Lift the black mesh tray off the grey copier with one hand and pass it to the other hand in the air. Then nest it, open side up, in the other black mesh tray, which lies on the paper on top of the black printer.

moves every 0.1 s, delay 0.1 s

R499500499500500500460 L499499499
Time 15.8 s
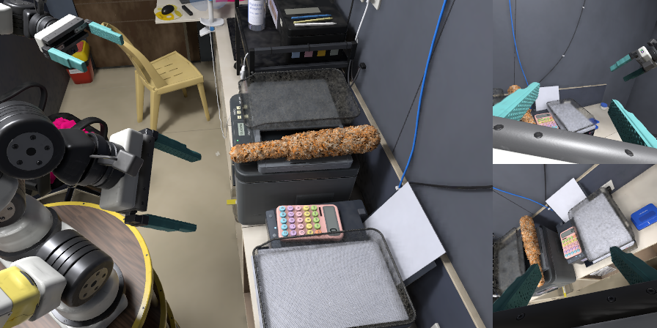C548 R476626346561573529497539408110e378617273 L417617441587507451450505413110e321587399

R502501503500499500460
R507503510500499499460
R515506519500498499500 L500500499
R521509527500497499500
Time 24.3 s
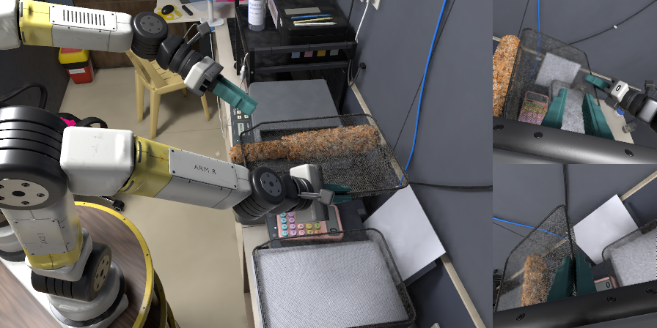C548 R553666376574553541510551415008e428587328 L503635412582547468485464408026e367587405

R506510449e517501544 L544522486495493503500
R508512450501501500500e529506551 L544523488495492502500
R509514451 L544523487495493502500
R509517452 L544523486495493503500
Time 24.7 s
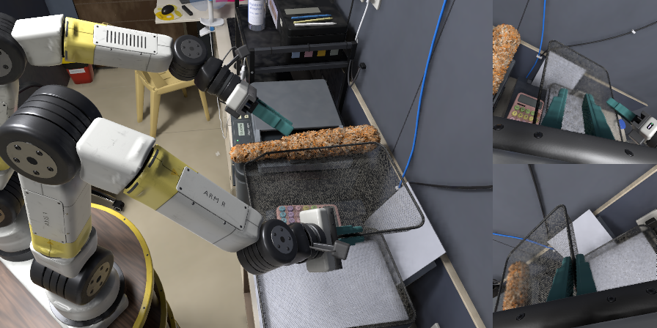C548 R557671351574553542511552415008e435588342 L526646405582550473498456410026e386593402

R508516455 L542524485496493503500
R507514460501500500500 L538526484497494502500
R505510471 L532528484497496501500
R503506481 L526527486
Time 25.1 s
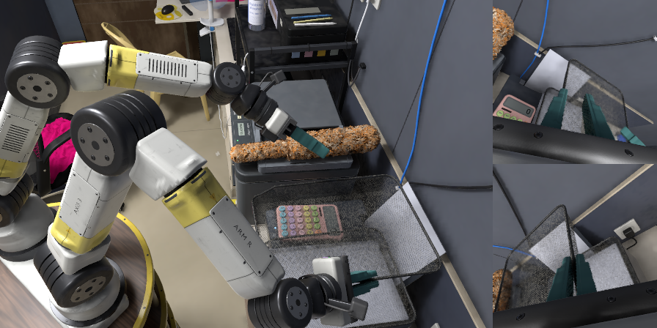C548 R561679331573553542511552415008e453595349 L545658398582553478509450414026e404602397

R500501491 L517521489
L509514492500499499500
L503506496
L500501498
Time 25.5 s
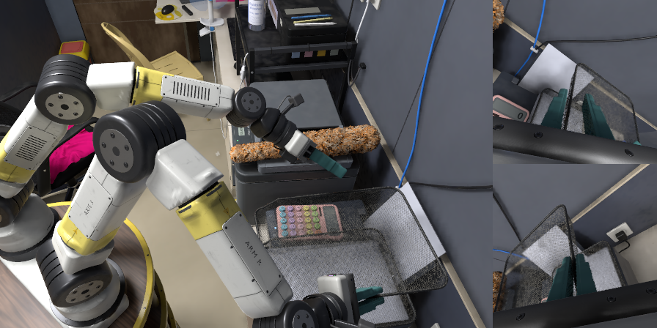C548 R563681325573553542511552415008e458598348 L554667394582553478511449415026e413610395

hold
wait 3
R497498501 L497498500
R497498502 L496498500
hold
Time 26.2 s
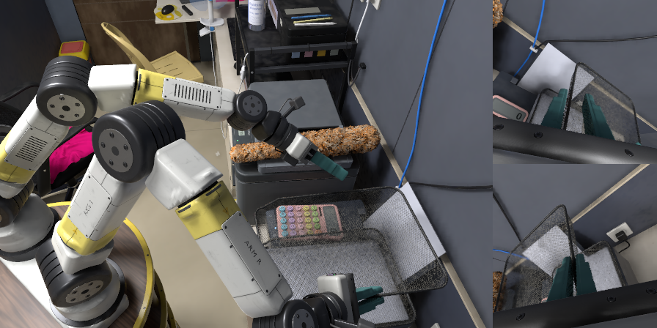C548 R563681326574553542511551415008e458598348 L554668393583552479511449415026e413610395

hold
R498498500 L498499500
hold
L498501500
L499507498499500500500
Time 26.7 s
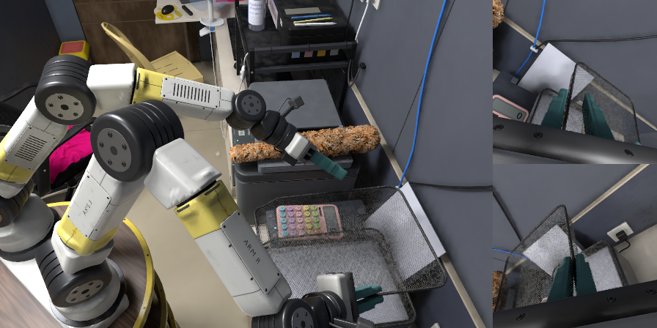C548 R562681326574553542511551415008e457597348 L554668393583552479511449415026e413609395

L499513496
L499517493499500500500
L499518491
L500519489
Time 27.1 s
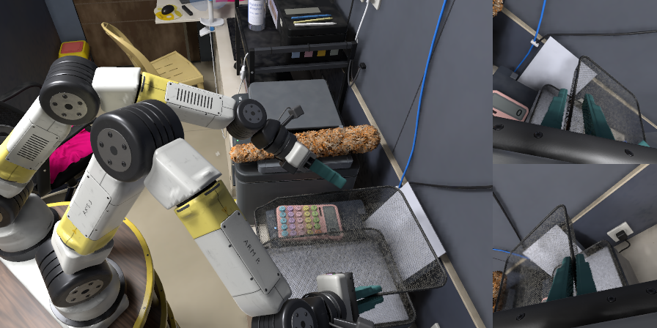C548 R562681326574553542511551415008e457597348 L554674391582552478511448415026e414611396

L500516489
L499513491
L498508494
L498503497
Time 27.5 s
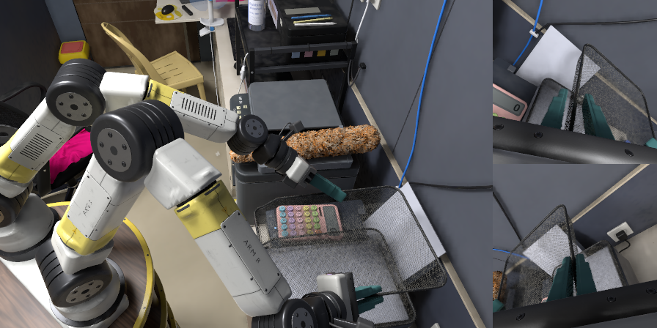C548 R562681326574553542511551415008e457597348 L555682387582552478511448416026e416613398

hold
hold
L498499500499500500474
hold
hold
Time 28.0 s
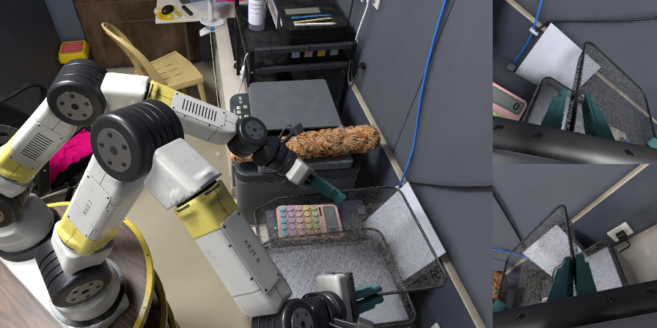C548 R562681326574553542511551415008e457597348 L555682386582552478511447416026e416613398

hold
hold
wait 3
R498498500500500500526
hold
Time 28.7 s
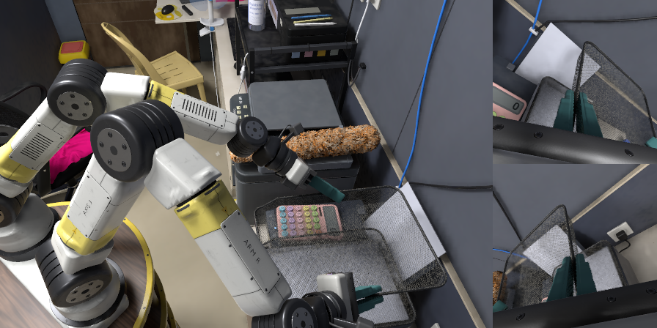C548 R562681326573554542511551415008e457597348 L555682386582552478511447416008e416613399

hold
hold
hold
L498497498499500499500
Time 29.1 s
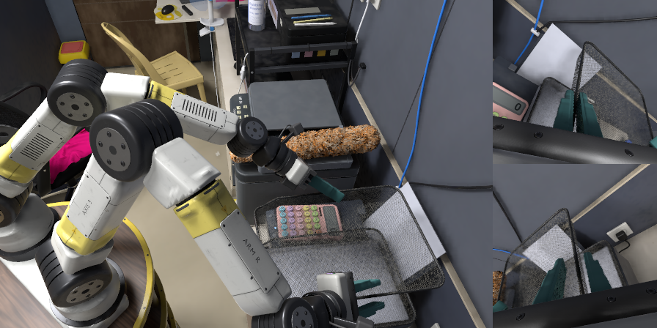C548 R562681326573554541511551415034e457597348 L555683387582553479511448415008e417613398

R498496499
R499490495
R499482489500500500540
R498474484500500500540
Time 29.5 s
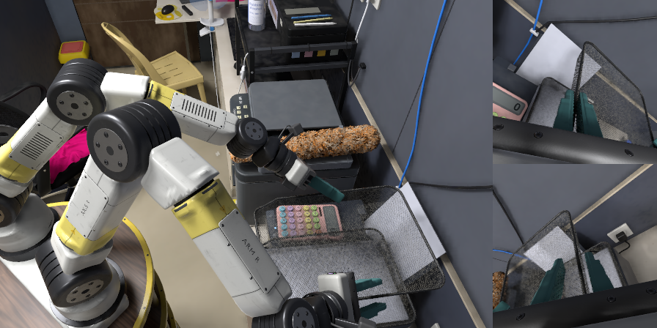C548 R562678325573554542511551415034e456597348 L555683386583552479511448415008e416613399

R492470480500500500540e491495493 L499501499
R481472477500500500540 L499509499500500500500
R473475476500500499540 L498519499
R470479476500500499540 L498530499500501500500
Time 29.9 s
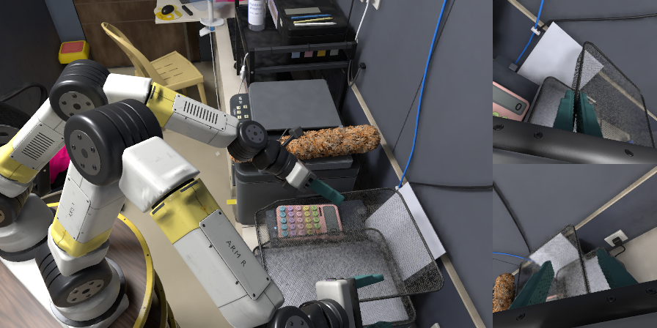C548 R557666315573554542511551415074e451594343 L555686386582553479511449415008e417614399

R474483481 L498537499501501500500
R482488487 L498535499501501500500
R488492492 L497529499500501500500
R493495496 L497522498
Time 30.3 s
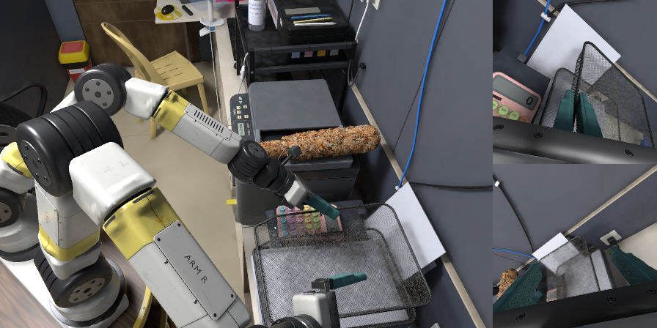C548 R548660308574553542511551415110e440589336 L555701387582554481512452413008e421624415

R496497498 L498514497
L499507498
L498501498499500500500
L498498499
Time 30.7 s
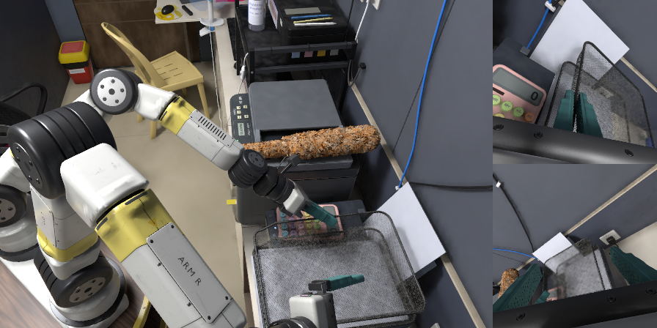C548 R547660307574553541511551415110e438589334 L555708386582554480511452413008e424633426

R498499500
L498499500499500499504
L498507499498500499500
L497516498497500500500
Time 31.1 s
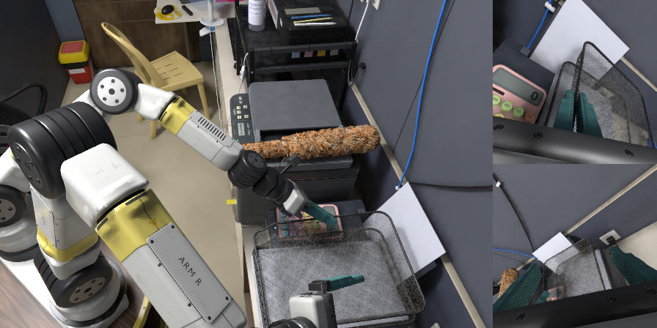C548 R547660307574553542511551415110e438589334 L555708386582554481511453413008e424633426

L497520498499500501500
L497520497502501501500
L498514498506500501500
L498508499509500501500
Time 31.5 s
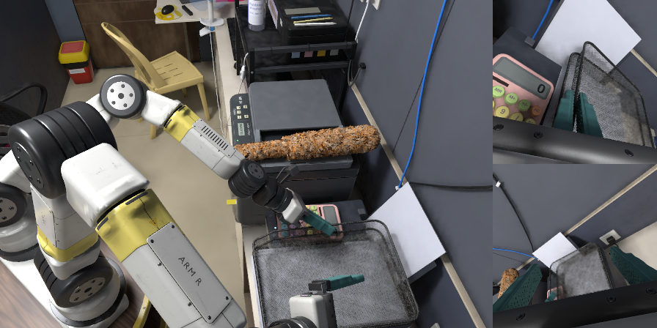C548 R547660307574553542511551415110e438589334 L554717385581555482511455411008e426640430

L498502500512500501500
L498501502516500502500
L498499502517500502500
L498498502517500502500
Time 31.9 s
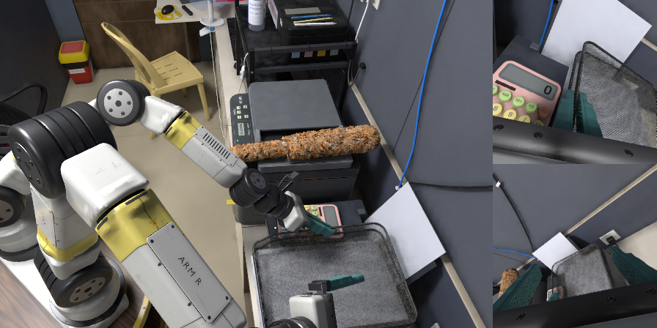C548 R547660307574553541511551415110e438589334 L555719385580560494512474404007e428636420

L498499501518500502500
L497500501519500502500
L497501501517500502504
L498502501515500502504
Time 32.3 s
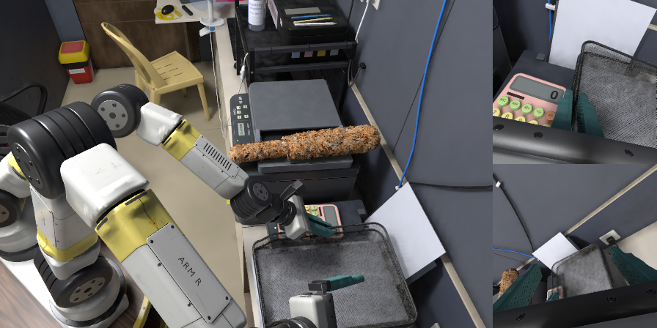C548 R547660307574553541511551415110e438589334 L554719386579561507512496401010e429632408

L498506501511500501504
L498510501507500501504
L498513500505500501504
L498513500504500500504
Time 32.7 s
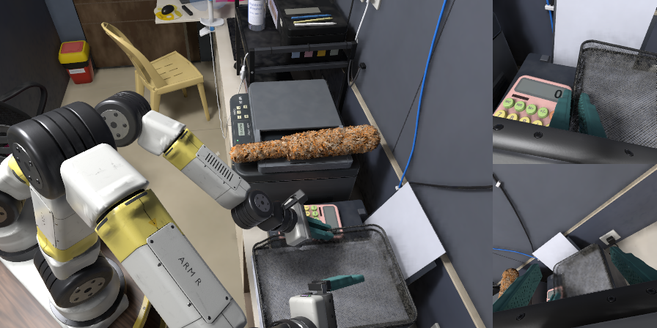C548 R547660307574553541511551415110e438589334 L554722386577561516512510401014e431633403

L498508500502500500504
L498503501502500501504
hold
hold
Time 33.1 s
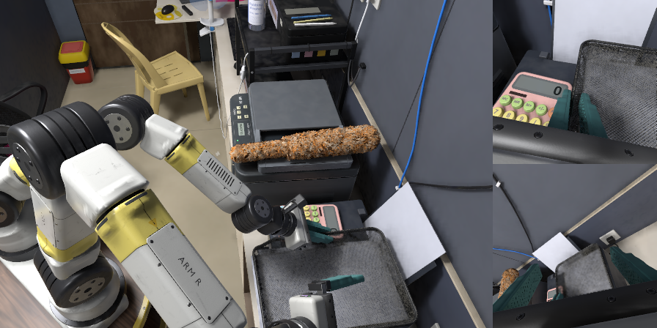C548 R547660307574553542511551415110e438589334 L554725386578561516512511401016e432635402

L498501501502500501518
hold
hold
L498498500
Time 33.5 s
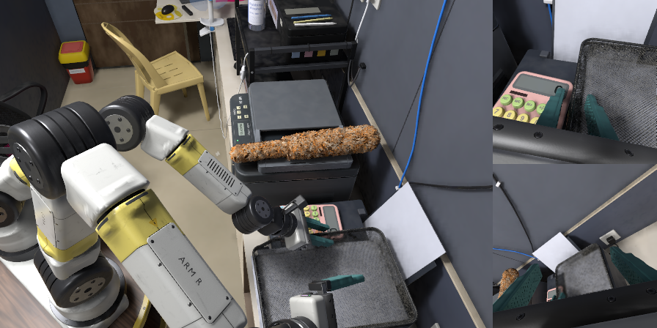C548 R547660307574553542511551415110e438589334 L554725386577561517512512401034e433636402

L498497500
L496490500
L494481499500500499540
L491472499500500500540
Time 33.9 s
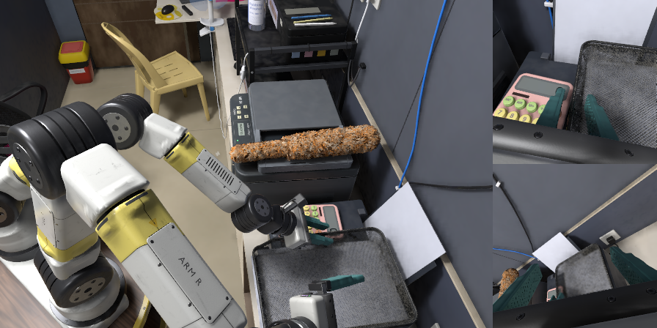C548 R547660307574553542511551415110e438589334 L554722386577561517512512402034e432634402

L487465499500500500540
L478461497500500500540e478469499
L471459496500500500540
L469461496500500500536
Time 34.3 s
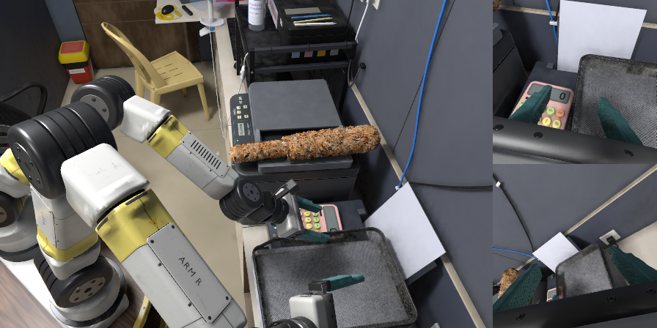C548 R547660307574553542511551415110e438589334 L546707385577561517512512401074e424623402

L470465497
L476474497
L484483498
L492491499
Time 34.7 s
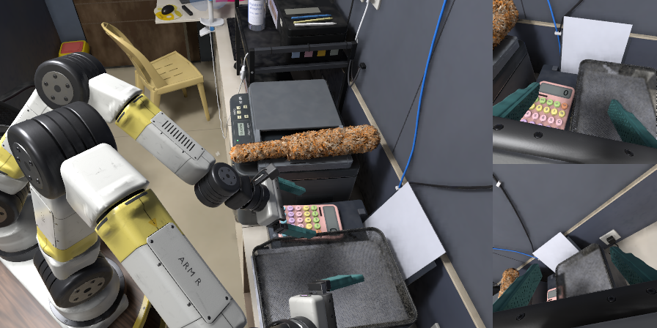C548 R547660307574553542511551415110e438589335 L535694384578561517512512401110e412610403

hold
hold
hold
hold
